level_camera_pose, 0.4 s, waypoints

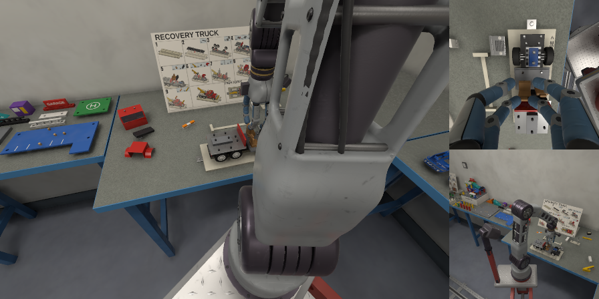R 95 363 458, 0 100 1, 27 0 -96, 27, tips 18 -22 147, 18 22 146, -18 14 148, -18 -13 149. Base. Camera 1271, 0 73 68, 100 0 0
R524591365500600501527500404027t500500500i500500500m500500500r500500500 B500500500

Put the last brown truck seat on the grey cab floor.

R523593365499600501527501404027m500494498r500507498
